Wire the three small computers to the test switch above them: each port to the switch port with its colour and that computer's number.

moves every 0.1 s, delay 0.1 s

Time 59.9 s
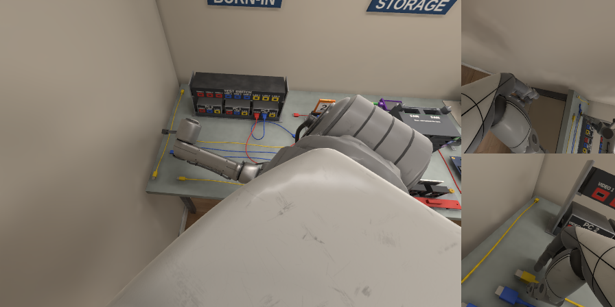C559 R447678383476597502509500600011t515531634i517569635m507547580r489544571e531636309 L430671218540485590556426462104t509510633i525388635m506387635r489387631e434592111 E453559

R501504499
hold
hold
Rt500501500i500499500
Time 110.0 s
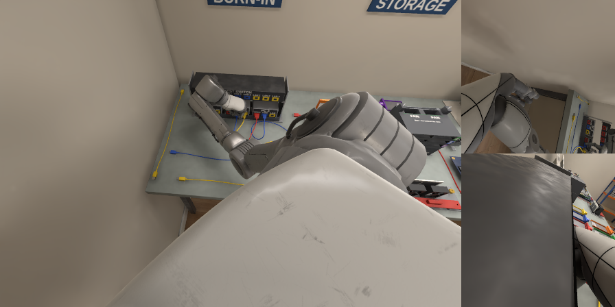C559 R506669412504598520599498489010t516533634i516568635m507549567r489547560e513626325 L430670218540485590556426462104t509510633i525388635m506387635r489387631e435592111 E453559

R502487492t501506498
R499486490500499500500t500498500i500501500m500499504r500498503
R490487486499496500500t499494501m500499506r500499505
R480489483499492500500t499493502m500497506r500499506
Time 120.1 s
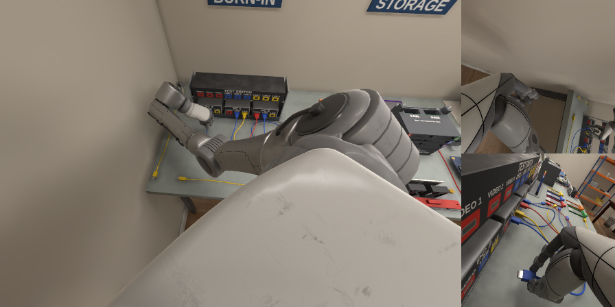C559 R470669397507598517596498472004t516536634i523562636m507549567r489547560e486617322 L430671218540485590556426462104t509510633i525388635m506387635r489387631e435592111 E453559

R501499499500501499500t505521493i498477490
Rt506521493i500478491
Rt506522492
Rt506522493
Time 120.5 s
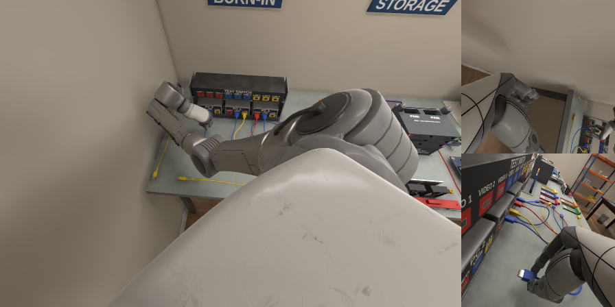C559 R470669395508598516595497469004t516536634i520563636m507549567r489547560e484616321 L430671218540485590556426462104t509510633i525388635m506387635r489387631e435592111 E453559

Rt506522492i504479491
R502500503500497500500t506521493i504479492
R503500507501492500500t506520493i503480492
R503500510501488500500t506520493
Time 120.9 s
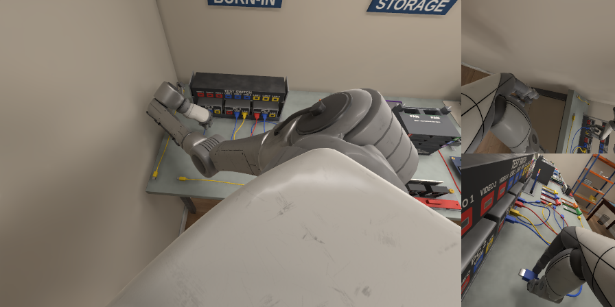C559 R470669396508598516596497471004t516536634i518563636m507549567r489547560e485616321 L430671218540484590556426462104t509510633i525388635m506387635r489387631e435592111 E453559

R503499511501487500500t506520494i503481493
R503499509501490500500t506519494
Rt506519494
Rt506519494
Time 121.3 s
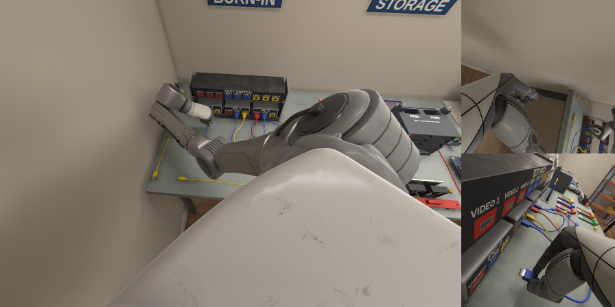C559 R470669400505598519599497487004t516536634i517563636m507549567r489547560e488618321 L430671218540485590556426462104t509510633i525388635m506387635r489387631e435592111 E453559

Rt506519494
Rt506519494
Rt506519494
Rt506522492i504478491r500499500
R502499501t507528489i506472487
R502500502t507529489
R501500502t507529489i506472487
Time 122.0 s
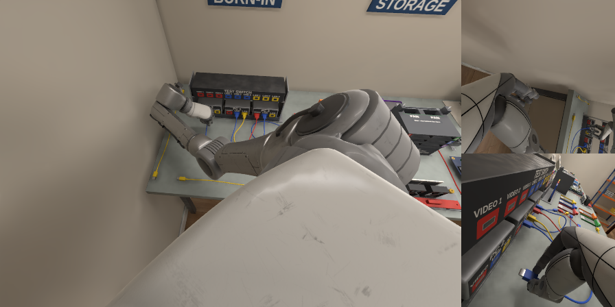C559 R470669401505598519599497488004t516536634i517563636m507549567r489546560e488618321 L430671218540485590556426462104t509510633i525388635m506387635r489387631e435592111 E453559

R501499501t507529489
hold
hold
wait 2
R502500508
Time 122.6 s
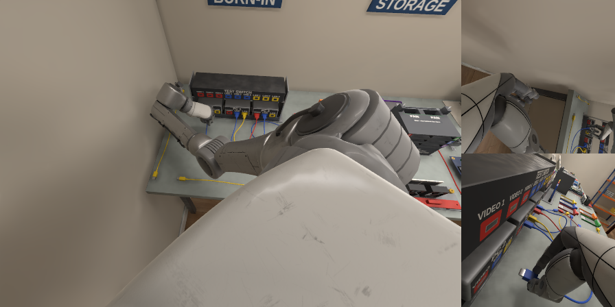C559 R470669401505598519599497488004t516536634i517563636m507549567r489546560e488618322 L430671218540485590556426462104t509510633i525388635m506387635r489387631e435592111 E453559

R502499517
R503499520500499500500t507531487i507469485
R503499519i506469485
R503499514
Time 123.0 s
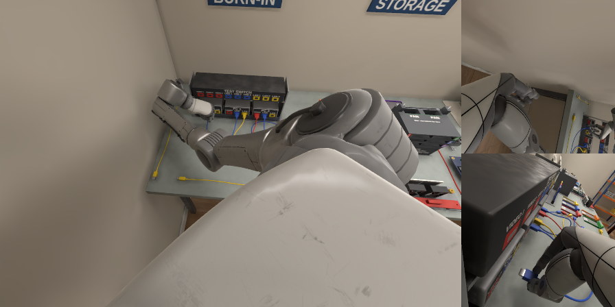C559 R471669407505598519599497489004t516536634i517563636m507549567r489546560e487615327 L430671218540485590556426462104t509510633i525388635m506387635r489387631e435592111 E453559

R502498510t507537482i508464480
R502499506t507530487i506470485r500501500
R502499504t506528489i505471487
R502499503
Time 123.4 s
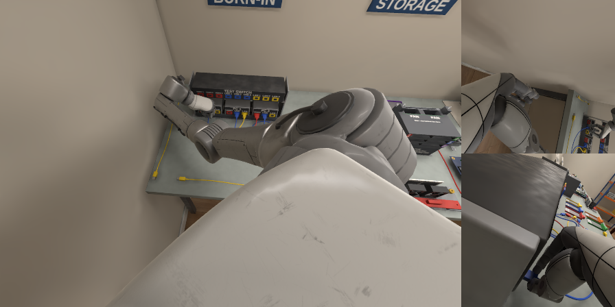C559 R471669412505598519599497489003t516536634i517563636m507549567r489547560e486611331 L430671218540485590556426462104t509510633i525388635m506387635r489387631e435592111 E453559

R502499504
R502500505t507534485i507465482
R502500505t508539481i508461477
R502501506t508544476i510456472
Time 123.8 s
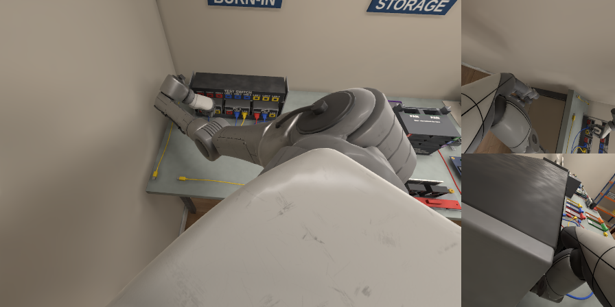C559 R471669413505598519599497489004t516536634i517563636m507549567r489547560e486610333 L430671218540484590556426462104t509510633i525388635m506387635r489387631e435592111 E453559

R503501507t509548472i511453468
R503500507t510552466i513450462
R503500507501500500500t510553465i514447459
Rt510551466
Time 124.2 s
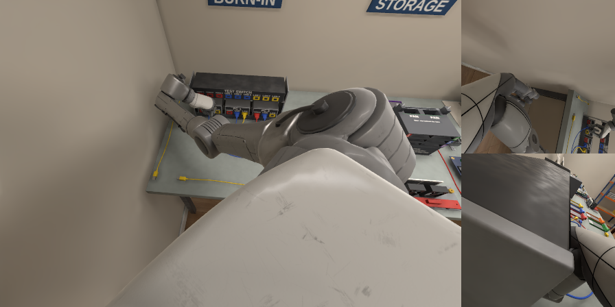C559 R471669415505598519599497489002t517538634i517564636m507549568r489547560e486609334 L430671218540484590556426462104t509510633i525388635m506387635r489387631e435593111 E453559

R505500505t509549467i514445459
Rt509548468
Rt509548469
Rt506539479i510454473
R505500502t502514495i503483494
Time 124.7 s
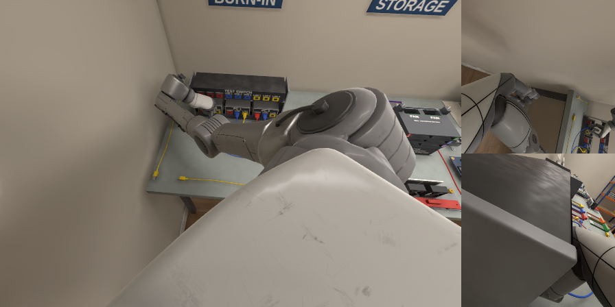C559 R471670415505598519599497489001t517540633i517566635m507549568r489547560e486609335 L431671219540484590556426462104t509510633i525388635m506387635r489387631e435593111 E453559

R505500499t500500499i500501500
Rt500501499
R504499499t500502499i499503500
R504498498
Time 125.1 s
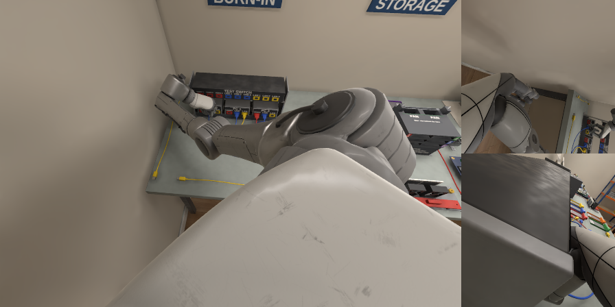C559 R472669414505598520599497489006t516535634i517566635m507549567r489547560e487610333 L431671218540485590556426462104t509510633i525388635m506387635r489387631e435592111 E453559

R504496497t500502499i499504500
R504493496i500502500
R503490494t501504498
R501487492i500499500
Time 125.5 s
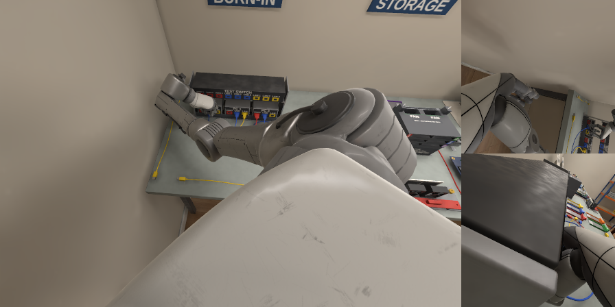C559 R472668413505598520599497489010t516533634i516569635m507549567r489547560e487611332 L431671218540485590556426462104t509510633i525388635m506387635r489387631e435592111 E453559

R500486490t500497501i500500501m499499508r500497508
R497486483500497500500t499495502m499498508
R494488476500493500500r500499507
R494492471500488500500r500499505
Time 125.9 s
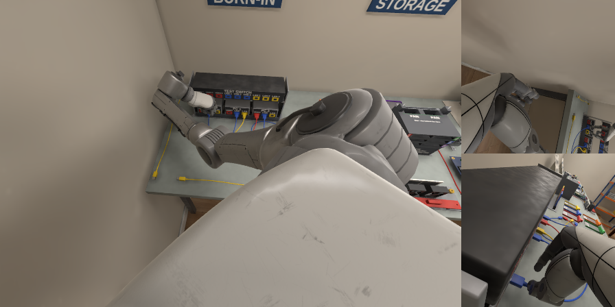C559 R471662408504598520600497491009t516533633i516570636m507548574r489544566e488615327 L430671218540485590556426462104t509510633i525388635m506387635r489387631e435592111 E453559

R494495469500484500500i500500499m500500502
R495498469500482500500m500500502
R495500470500482500500m500500502e519521471
R494502470500482500500m500500502e523519475
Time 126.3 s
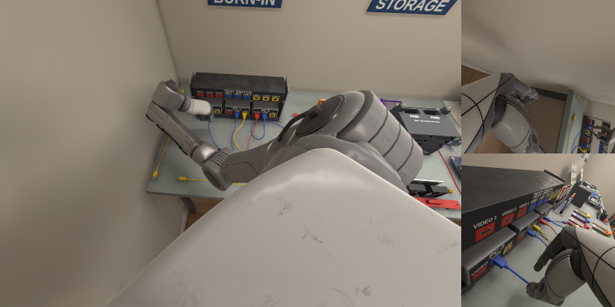C559 R468659396500598521599497513011t515531634i517570635m507547576r489543571e494625313 L430671218540484590556426462104t509510633i525388635m506387635r489387631e435592111 E453559

R494503470500483501500m500500502e524517477
R495504470500483501500m500500502e525515479
R495503470500482501500m500500502e525513478
R495503470500482501500e522511477
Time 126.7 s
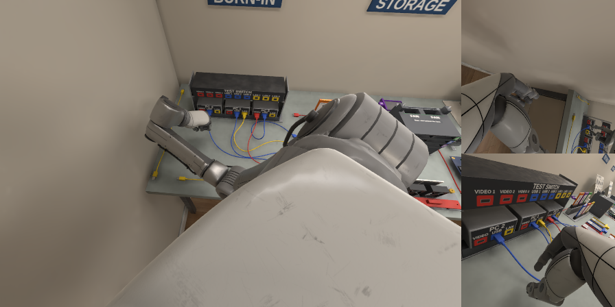C559 R465660382494598521592498539011t515531634i517570635m507547579r489543571e504633302 L430670218540484590556426462104t509510633i525388635m506387635r489387631e435592111 E453559

R495503471500483501500e521509477
R495503471500483500500e521508479
R494503471500482500500e522507480
R494503470500482501500e523507481
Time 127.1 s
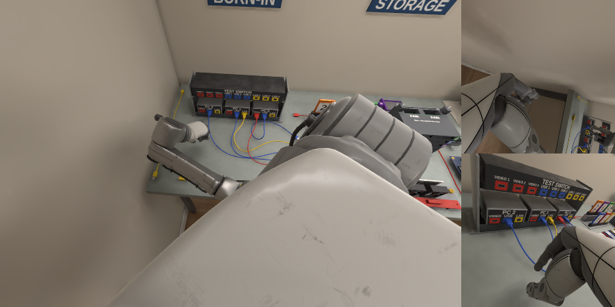C559 R462662369488598519578498563011t515531634i517570635m507547580r489543571e514637292 L430671218540484590556426462104t509510633i525388635m506387635r489387631e434592111 E453559

R495503470499483501500
R495503471499483501500
R495502471500482501500
R495502471500482501500
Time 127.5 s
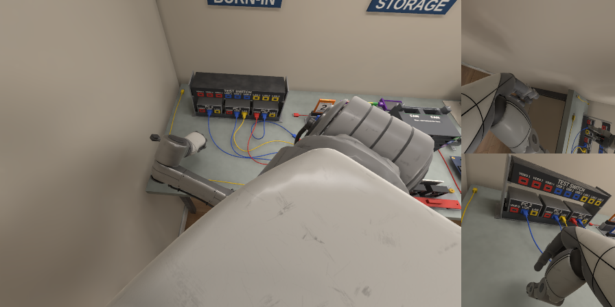C559 R458663356483597514558499581011t515531634i517570635m507547580r489543571e524640284 L430670218540484590556426462104t509510633i525388635m506387635r489387631e434592111 E453559

R494503471499482501500e525501493
R494504471499482501500e529500506
R495507472499483501500e533499519
R495512475499483501500e533497527
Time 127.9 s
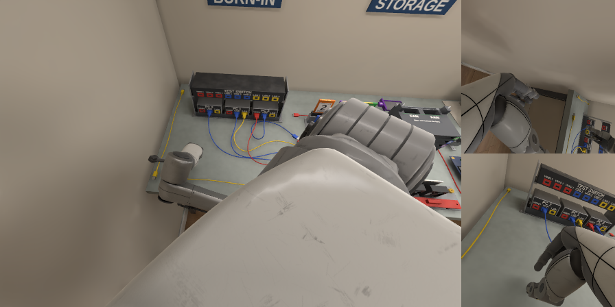C559 R455664342479597509534499594011t515531634i517570635m507547580r489543571e535640282 L430671218540484590556426462104t509510633i525388635m506387635r489387631e434592111 E453559

R496517479499483501500e529496523
R499520487499488501500e520497511
R500520494499494501500e511499503
R500512499e505499501
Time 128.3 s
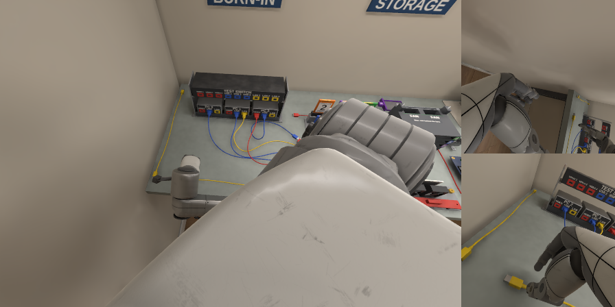C559 R453671333477597504511499599011t515531634i517570635m507547580r489543571e547639290 L430671218540485590556426462104t509510633i525388635m506387635r489387631e434592111 E453559

Re502500501
R501500501
hold
R500500501
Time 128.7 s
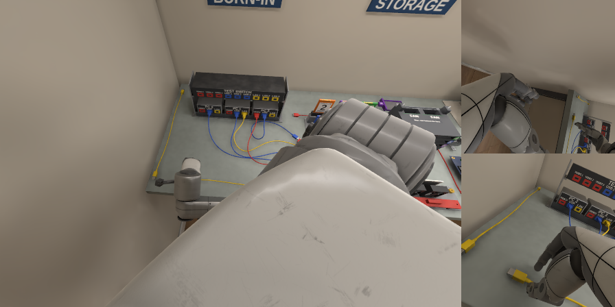C559 R452675332476597502510500600011t515531634i517570635m507547580r489543571e548639291 L430670218540484590556426462104t509510633i525388635m506387635r489387631e434592111 E453559

R494504502
R489508503500499500500
R491511503
R497511501
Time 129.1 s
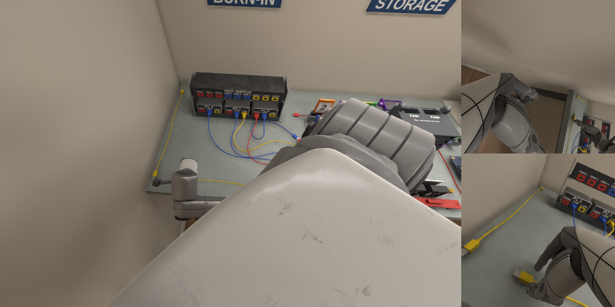C559 R449677333476597502509500600011t515531634i517570635m507547580r489543571e545639291 L430670218540485590556426462104t509510633i525388635m506387635r489387631e434592111 E453559

R500507500
R501504500
hold
hold
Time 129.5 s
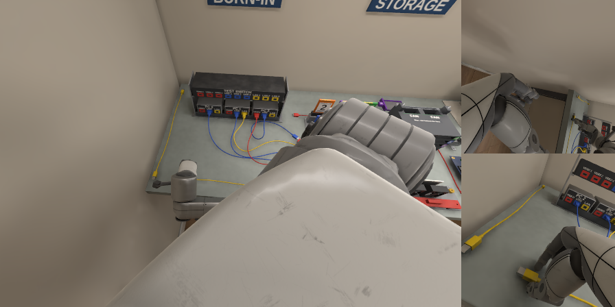C559 R448680333476597502509500600011t515532634i517570635m507547580r489543571e544639291 L430670218540485590556426462104t509510633i525388635m506387635r489387631e434592111 E453559

Rt501503500i500497500
Rt501504500i500496500
Rt501505500i500496500
Rt501505500i500496500
Rt501504500i500496500
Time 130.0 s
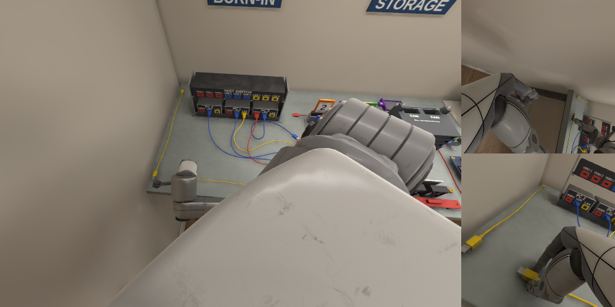C559 R448680333476597502509500600006t516535634i517566635m507547580r489543571e545639291 L430670218540484590556426462104t509510633i525388635m506387635r489387631e434592111 E453559

Rt501505500i501495500
Rt501506498i501494498
Rt502521492i503480492m500500497r500500498
Rt504534484i506468484r500500497
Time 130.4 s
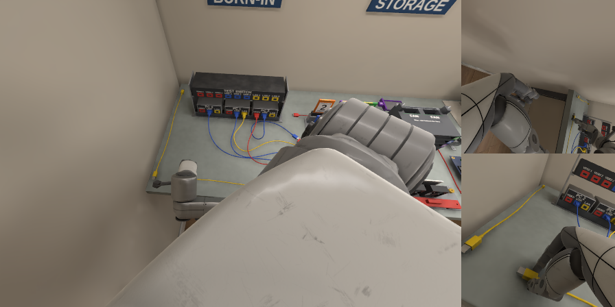C559 R448680333476597502509500600003t516537635i517564635m507547580r489543571e545639291 L430670218540484590556426462104t509510633i525388635m506387635r489387631e434592111 E453559

Rt504535483i506468483m500500496r500500497
Rt503526489i505475488m500500497r500500497
Rt501517494i503483493m500500497r500500497
Rt501516495i502484494m500500497r500500497
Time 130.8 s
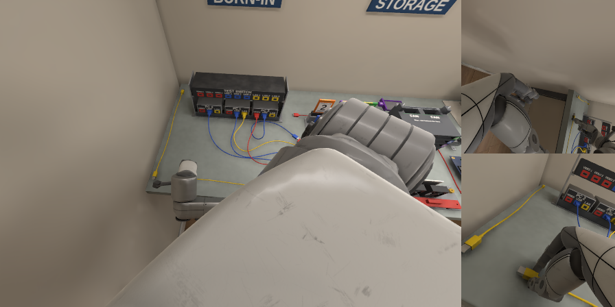C559 R448680333476597502509500600000t517539634i517563635m507547575r489544567e545639291 L430670218540484590556426462104t509510633i525388635m506387635r489387631e434592111 E453559

Rt501516495m500500497r500500497
Rt501516494m500500497r500501497
R502494501500501500500t501517494m500500497r500501497
R503483502500503500500t501517494m500500497
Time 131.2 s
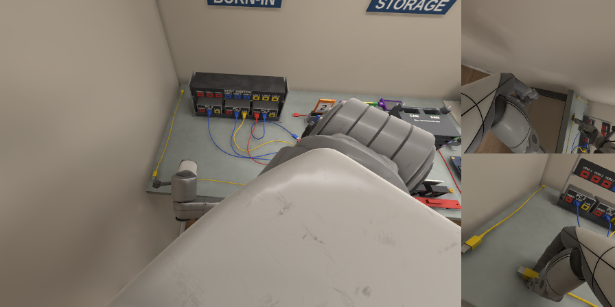C559 R448680333476597502509500600001t516538634i517564635m507547572r489544563e545639291 L430670218540485590556426462104t509510633i525388635m506387635r489387631e434592111 E453559

R511476506500507500500t501517494m500500497r500501498e499500499
R523476514500513500500t501518493i503482493m500501498e503500498
R533482521500517500500t501518493m500501498r500501499e506500495
R539490524500518500500t502522492i504478491r500501499e509499494
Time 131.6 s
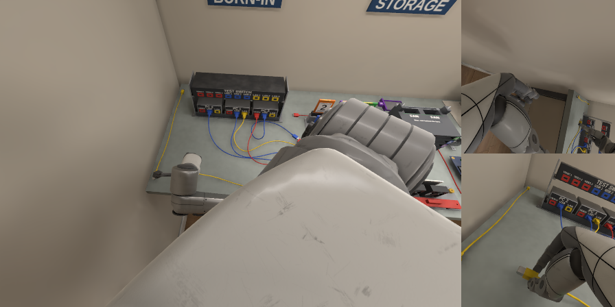C559 R455670338476597506523500597002t517538634i517564635m507548569r489545561e545639290 L430671218540484590556426462104t509510633i525388635m506387635r489387631e434592111 E453559

R541495526500519500500t503526489i505475488e510499494
R542497527501520499500t503529487i506471486e509499495
R542498526501520499500t503533485i506468484e507499497
R541498527500519499500t504536482i507465481e506500498
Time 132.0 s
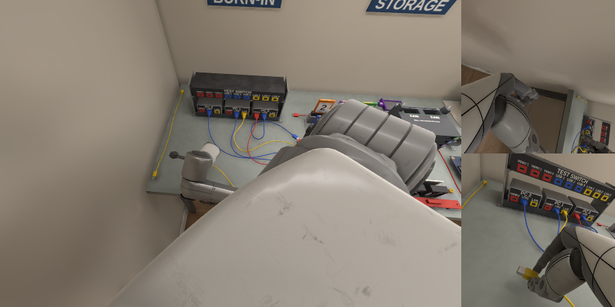C559 R473668349479597512550500587001t517538634i517563635m507548568r489546560e549639288 L430671218540485590556426462104t509510633i525388635m506387635r489387631e434592111 E453559

R541498527500519499500t504536482e505500500
R542498526501520499500t504536482e504499501
R542498527501520499500t504535483e502499503
R541498527501519500500t504535483e501500505
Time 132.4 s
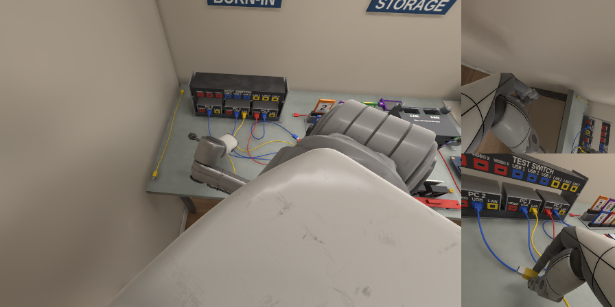C559 R491667361484597518573500569001t517539634i518563635m507548568r489546560e551639287 L430671218540485590556426462104t509510633i525388635m506387635r489387631e434592111 E453559

R541497527500519500500t504535483e500500507
R541498527500520499500t504535482e498499510
R541498527500520499500t504535482e497499512
R541498527500519499500t504535483e497499514
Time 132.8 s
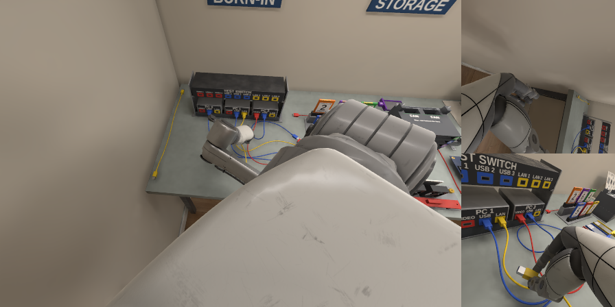C559 R509666373489597522589500545001t517539634i518563635m507548568r489546560e552638290 L430670218540485590556426462104t509510633i525388635m506387635r489387631e434592111 E453559

R541498527501519499500t504535483e497498516
R540497527501519499500t504535483e490499514
R540499526500519499500t504535483e484500513
R539502525500519499500t504535483
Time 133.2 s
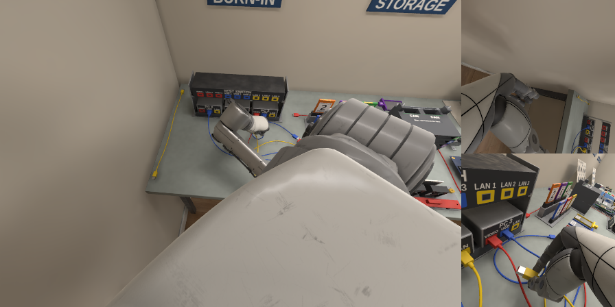C559 R527665384496597524598499517001t517539634i518563635m507548568r489546560e549638296 L430670218540485590556426462104t509510633i525388635m506387635r489387631e434592111 E453559

R537504522500517499500t504535483e490498517
R533506519501515499500t505537482i507464481e486498514
R527507515501511499500t505537482e490498511
R521507511500506499500t505537482e500498509
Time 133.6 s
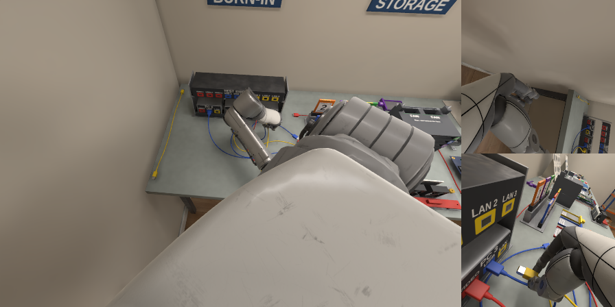C559 R542668394503597524600499493000t517539633i517564635m507548568r489546560e544637302 L430670218540485590556426462104t509510633i525388635m506387635r489387631e434592111 E453559

R514504507t505536482
R507501503t504533484i507466482
Rt503526489i505473488m500501499r500501499
Rt502518494i504480493
